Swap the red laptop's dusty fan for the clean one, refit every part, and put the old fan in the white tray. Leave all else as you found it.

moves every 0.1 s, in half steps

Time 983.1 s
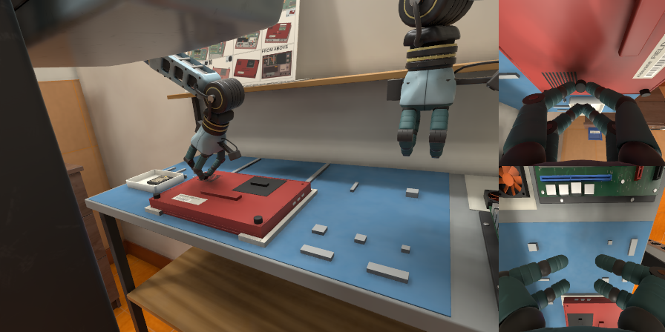C518 R566536350500600501443500418030t519477609i519523609m481523609r481477609e593457282 L464551415457583536437502422011t518512630i519485631m481495631r481507631e429464423

L501498506469494456500
L502500507469494456500
L501500506469496456500
L501502506470496458500
L502500504473496463500
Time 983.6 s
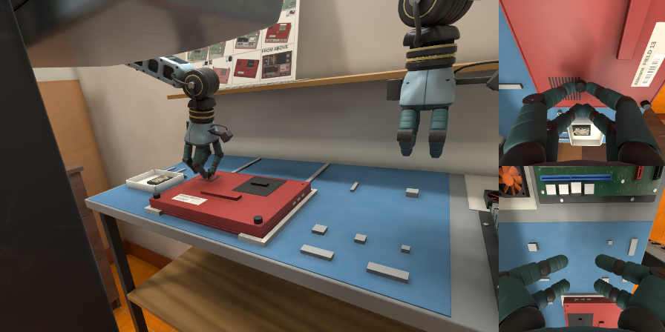C518 R565536350500600501443500418030t519477609i519523609m481523609r481477609e593457282 L465552415486598513441502419011t518512630i519485631m481495631r481507631e409460420

L502500504478496470500
L500500503485496480500
hold
hold
L498500499500500497500
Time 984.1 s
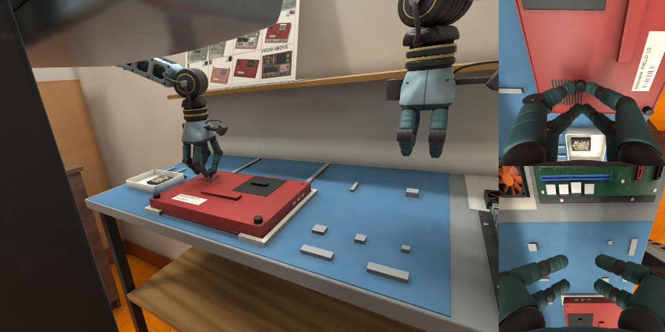C518 R565536350500600501443500418030t519477609i519523609m481523609r481477609e593457282 L465552416497600504443502418011t518512630i519485631m481495631r481507631e400459417

hold
hold
hold
L516496493
L538494485
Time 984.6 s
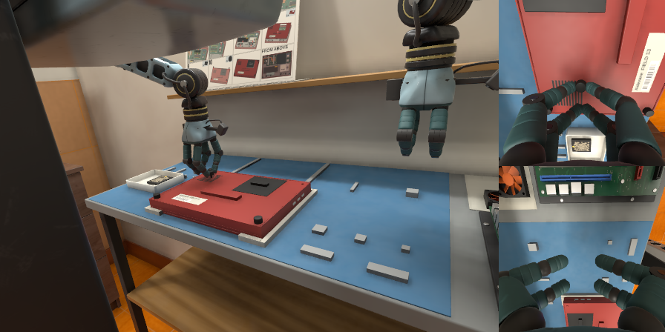C518 R565536350500600501443500418030t519477609i519523609m481523609r481477609e593457282 L466552416498600504443502418011t518512630i519485631m481495631r481507631e400459417

L564490475499500502500
L586488467e588502528
L603490462
L614492459
L616496455
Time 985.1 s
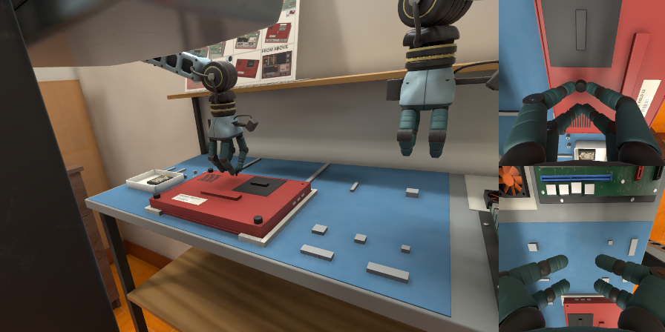C518 R566536350500600500443500418030t519477609i519523609m481523609r481477609e593457282 L483550410497600504443501418011t518512630i519485631m481495631r481507631e418461422

L619498455
L619498455
L619500455
L616500455
L611500459
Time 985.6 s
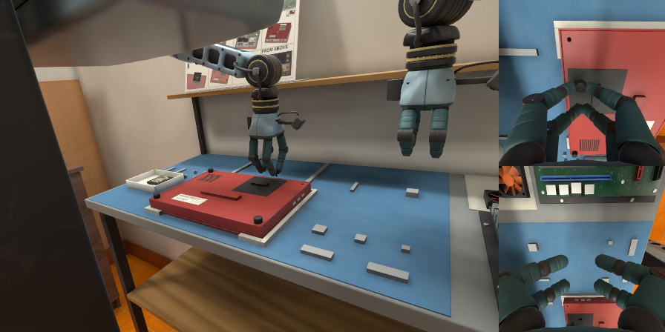C518 R566536350500600501443500418030t519477609i519523609m481523609r481477609e593457282 L508550401496600504443501418011t518512630i519485631m481495631r481507631e442465421

L593498465
L574500473
L545498483
hold
hold
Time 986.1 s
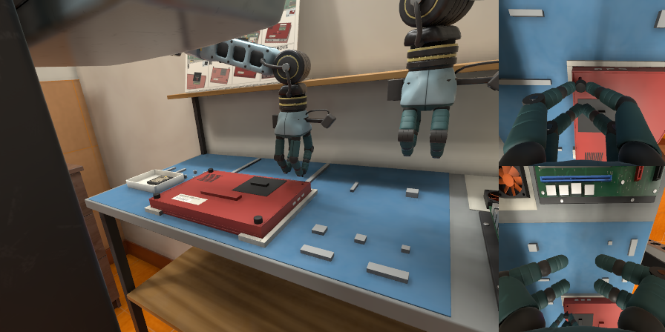C518 R566536350500600501443500418030t519477609i519523609m481523609r481477609e593457282 L522550396497600504443501418011t518512630i519485631m481495631r481507631e456467416

hold
hold
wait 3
L496500502
hold
hold
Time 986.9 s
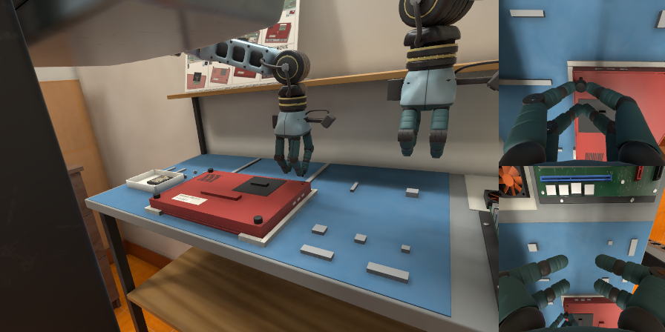C518 R566536350500600501443500418030t519477609i519523609m481523609r481477609e593457282 L522550396497600504443501418011t518512630i519485631m481495631r481507631e455467416

hold
hold
L497512500
L497526500
L496530499
L496526499
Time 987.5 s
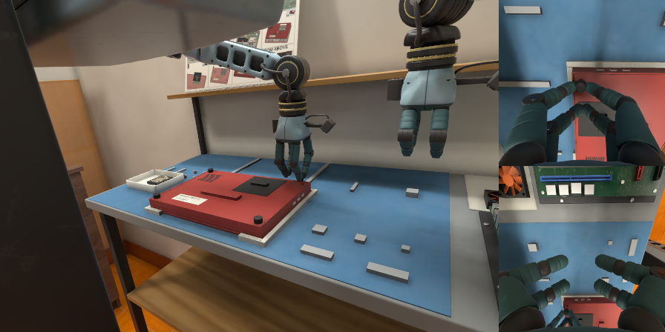C518 R566536350500600501443500418030t519477609i519523609m481523609r481477609e593457282 L522554396497600504443501418011t518512630i519485631m481495631r481507631e456469415

L497514500501500498500
hold
hold
hold
L497500500t500495498i500509497m500509496r500492496
L497502500t500498500i500503499m500503499r500497499
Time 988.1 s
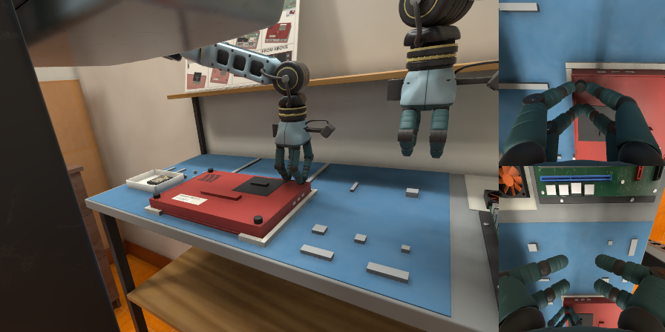C518 R566536350500600501443500418030t519477609i519523609m481523609r481477609e593457282 L522556396498600504443502418011t518512630i519485631m481495631r481507631e456470415

Lt500501500i500499500m500499500r500501500
Lt500503500i500497500m500497500r500503500
Lt500505500i500495500m500495500r500505500
Lt500504500
Lt500501500i500499500m500491500r500507500
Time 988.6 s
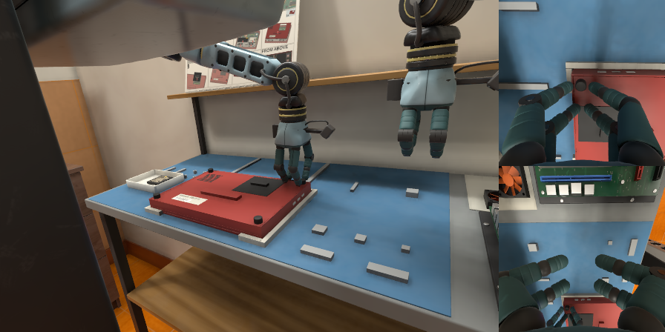C518 R566536350500600501443500418030t519477609i519523609m481523609r481477609e593457282 L522556396498600504443502418021t518517631i519480631m481490631r481512631e456470415

L497494497t500501500i500502500m500492500r500506500
L497488497
L498482499
L499480502502500507500
L500482503504500514500
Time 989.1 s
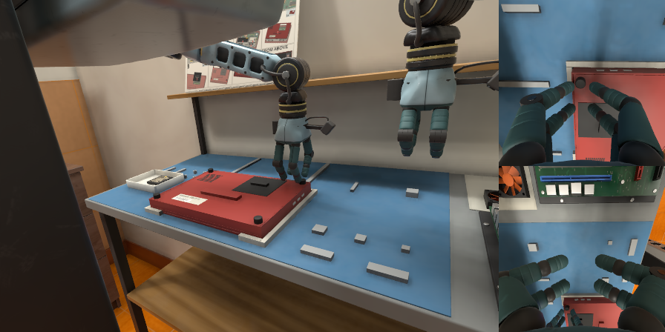C518 R566536350500600501443500418030t519477609i519523609m481523609r481477609e593457282 L522553396496600505443501418019t518518631i519482631m481483631r481517631e456469415

L500486503
hold
hold
L497498497502500501500
hold
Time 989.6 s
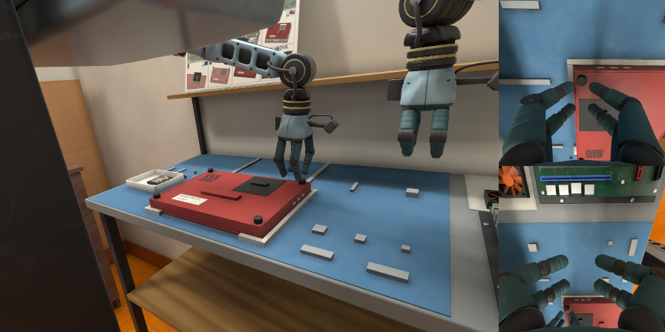C518 R566536350500600501443500418030t519477609i519523609m481523609r481477609e593457282 L522552397491599506443500418019t518518631i519482631m481483631r481517631e459468414

hold
hold
hold
Lt500496500i500505500m500505500r500495500
hold
Lt500496500i500505500m500505500r500495500
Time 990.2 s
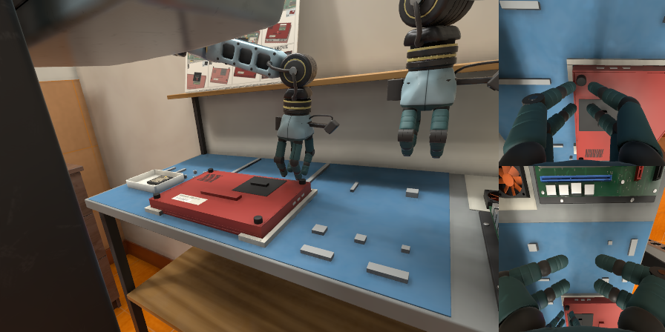C518 R566536350500600501443500418030t519477609i519523609m481523609r481477609e593457282 L522552397491599506443500418013t518515631i519485631m481486631r481514631e459468414

Lt500496500i500505500m500505500r500495500
Lt500499500i500501500m500501500r500499500
Lt500496499i500506498m500506498r500494498
Lt500498500i500502500m500501500r500499500
Lt500496499i500506498m500507498r500493498
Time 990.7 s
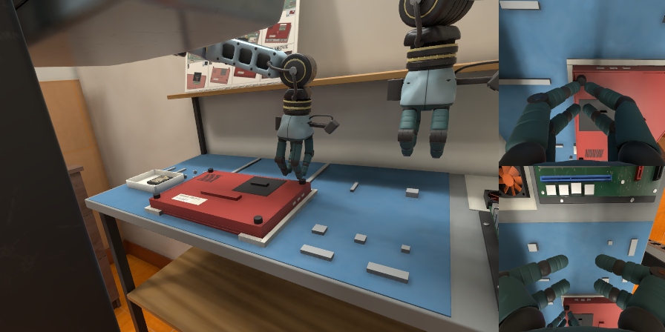C518 R566536350500600501443500418030t519477609i519523609m481523609r481477609e593457282 L522552397491599506443500418003t518510630i519491630m481491630r481509630e459468414

Lt500493497i500512495m500512495r500488495
Lt500499499i500502499m500502499r500498499
Lt500502501i500496502m500497501r500503501
L497500500
L497502500
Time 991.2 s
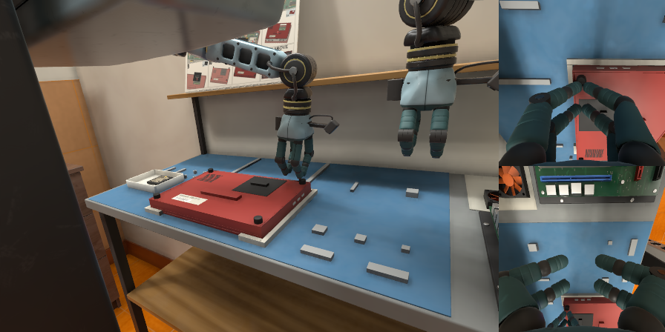C518 R566536350500600501443500418030t519477609i519523609m481523609r481477609e593457282 L522552397491599506443500418001t518509630i519492630m481492630r481508630e459468414

L497506500
L497510500
L497514500
L497514500
L497514500
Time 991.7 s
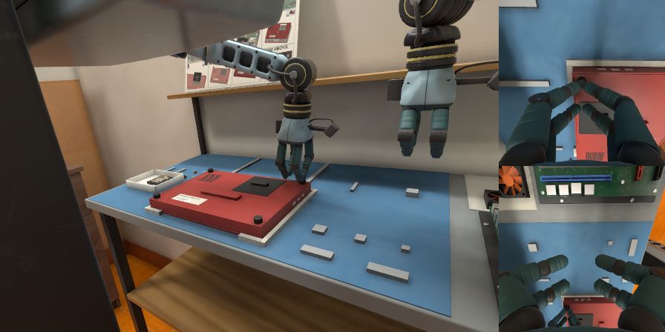C518 R566536350500600501443500418030t519477609i519523609m481523609r481477609e593457282 L522554397491599506443500418003t518510631i519491631m481491631r481509631e459469413

L497514500
L496516499
Lm500501500r500499500
L496514499t500496498i500505498m500506497r500494497
Lt500492497i500511496m500512495r500488495
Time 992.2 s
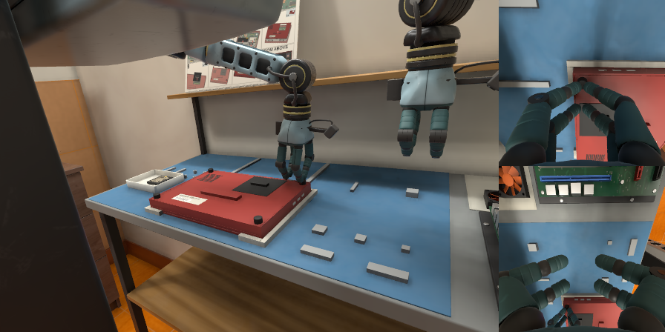C518 R566536350500600501443500418030t519477609i519523609m481523609r481477609e593457282 L522555397492599506443501418002t518510630i519492629m481492630r481508630e459470413

Lt500489495i500515493m500516492r500484492
Li500516493m500515492r500485492
Lm500515492
hold
L496508499t501494497i500512495m500511494r500489494
L496498499t501508501i500495500m500494500r500506500
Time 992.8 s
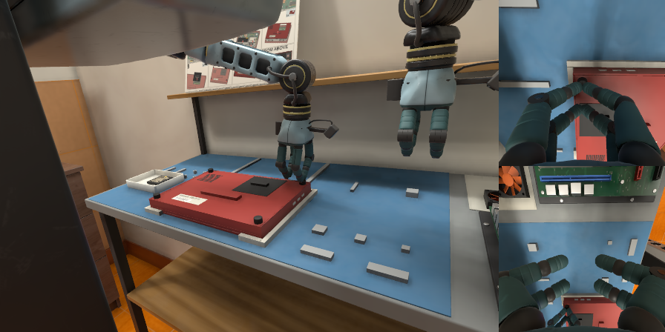C518 R566536350500600501443500418030t519477609i519523609m481523609r481477609e593457282 L522555397492600506443501418000t518508629i519493629m481494629r481505629e459470413

L496490499t500524502i500476502m500475502r500525502
L497482497t500529503i500469503m500468502r500532502
L497468497497500495500t500523501i500472502m500474501
L496450499490500487500t500511500i500485500
L494434492488500483500i500494500
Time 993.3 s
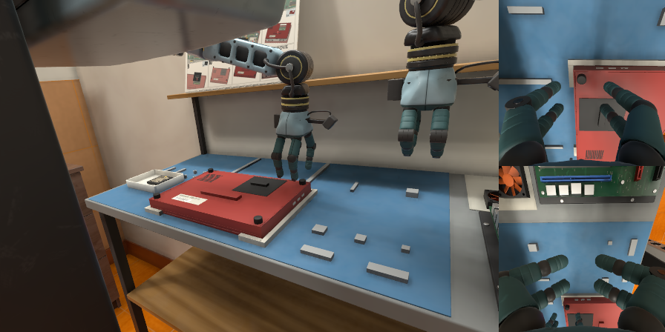C518 R566536350500600501443500418030t519477609i519523609m481523609r481477609e593457282 L522549396496600503443500418060t518538631i519462631m481463631r481537631e457467415

L494420482490500487500i500499500
L493412461
L492412437
L490414420
L491418410t500499500
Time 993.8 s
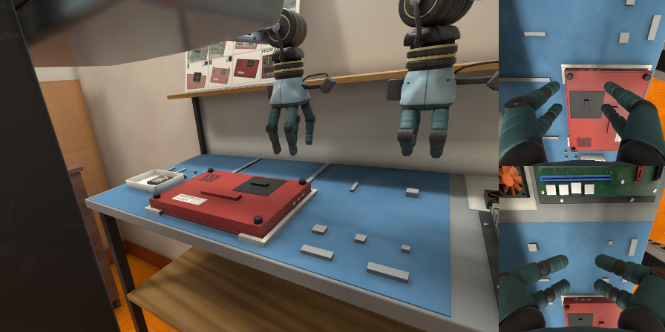C518 R566536350500600501443500418030t519477609i519523609m481523609r481477609e593457282 L521532386501600500443501418060t518539631i519462631m481462631r481538631e453460418

L490428417
L492442431
L492460452
L494478472
hold
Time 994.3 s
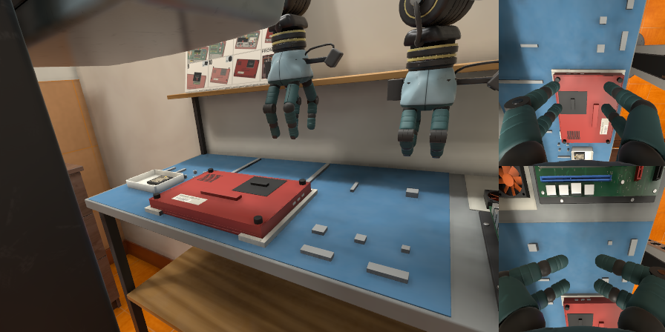C518 R566536350500600501443500418030t519477609i519523609m481523609r481477609e593457282 L520523375500600500443500418060t518538631i519462631m481462631r481538631e457456417

hold
hold
hold
hold
hold
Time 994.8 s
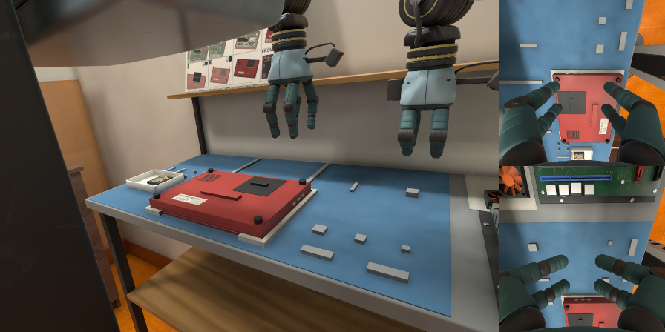C518 R566536350500600501443500418030t519477609i519523609m481523609r481477609e593457282 L520522375500600500443500418060t518538631i519462631m481462631r481538631e457456417

hold
hold
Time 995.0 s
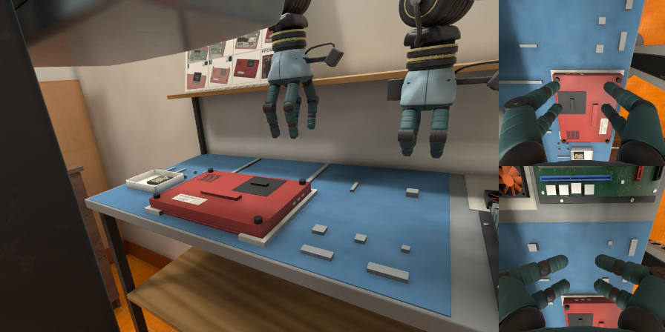C518 R566536350500600501443500418030t519477609i519523609m481523609r481477609e593457282 L520522375500600500443500418060t518538631i519462631m481462631r481538631e457456417

hold
hold
hold
hold
hold
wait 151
done
